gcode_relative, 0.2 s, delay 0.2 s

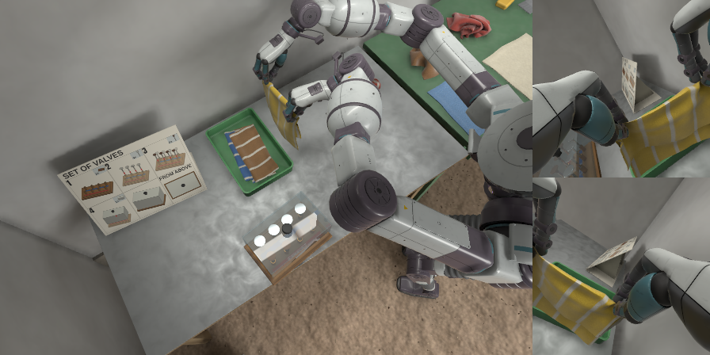R 901 -260 277, 18 21 -96, 65 70 28, 0, tips 21 46 154, 29 65 155, 5 62 154. L 774 -129 277, 34 14 -93, -75 -56 -36, 0, tips 21 -47 154, 27 -65 155, 7 -63 154. Base. Camera 611 542 1268, 17 -39 -91, -96 -27 -6

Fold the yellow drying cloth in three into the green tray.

T1 G91 G1 X10.9 Y13.8 Z-1.0
T2 G91 G1 X12.7 Y14.9 Z-1.0 A0.6 B0.9 C0.3 S0.0
